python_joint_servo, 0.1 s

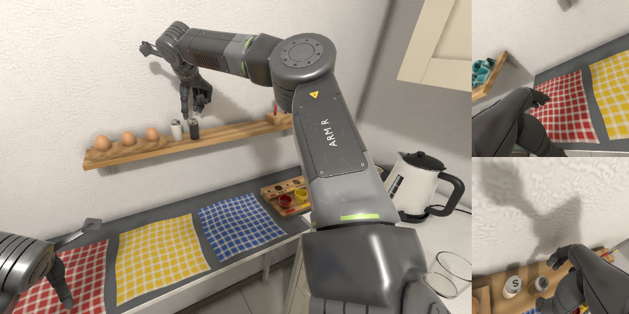R joints -45 143 42 58 93 -80 80, 590 -471 394, 12 6 -99, 38 -93 -1, 58, tips 15 10 124, 23 83 125, 6 83 125, -10 41 66, -21 39 59. L joints 53 4 -49 95 14 -102 51, 513 -16 135, 0 0 -100, -100 0 0, 96, tips 15 12 123, 21 -106 124, 4 -106 125, -13 -107 122, -28 -104 102. Torso joints 389. Base. Head -49 30. Camera 54 -70 604, 57 -65 -50, -75 -66 0
right.servo_j([-0.781, 2.489, 0.726, 1.016, 1.629, -1.388, 1.389])
right.gripper.move(0.058)
right.move_thumb(0.015, 0.010, 0.124)
right.move_index(0.023, 0.083, 0.125)
right.move_middle(0.006, 0.083, 0.125)
right.move_ring(-0.010, 0.041, 0.066)
right.move_little(-0.021, 0.039, 0.059)
left.servo_j([0.919, 0.064, -0.858, 1.658, 0.251, -1.786, 0.888])
left.gripper.move(0.096)
left.move_thumb(0.015, 0.012, 0.123)
left.move_index(0.021, -0.106, 0.124)
left.move_middle(0.004, -0.106, 0.125)
left.move_ring(-0.013, -0.107, 0.122)
left.move_little(-0.028, -0.104, 0.102)
torso.move(0.389)
base.move(0.000, 0.000, 0.000)
head.move(-0.851, 0.519)

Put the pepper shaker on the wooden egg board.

right.servo_j([-0.784, 2.478, 0.719, 1.042, 1.620, -1.372, 1.411])
right.move_ring(-0.010, 0.040, 0.065)
right.move_little(-0.021, 0.039, 0.060)
left.servo_j([0.919, 0.064, -0.857, 1.656, 0.252, -1.784, 0.887])
